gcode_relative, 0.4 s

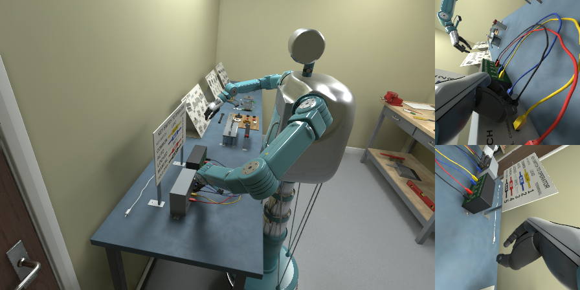R 459 -341 213, 38 -16 -91, 56 82 8, 10, tips 16 29 124, 15 65 125, 6 43 74. L 431 153 58, 40 -7 -91, 3 100 -7, 0, tips 17 -35 123, 18 -57 125, 6 -45 63. Base. Camera 286 1015 770, 7 -88 -48, -99 -12 8

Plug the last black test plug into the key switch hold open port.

T1 G91 G1 X21.8 Y6.9 Z-2.4 A4.4 B2.8 C-7.9 S10.3
T2 G91 G1 X-3.8 Y-0.4 Z3.2 A0.0 B0.0 C0.0 S7.2
T2 M100 (thumb) -0.4 5.5 0.4
T2 M100 (index) -1.0 -6.4 0.4
T2 M100 (middle) 0.0 0.1 1.5
M100 (base) 0.3 0.0 0.0
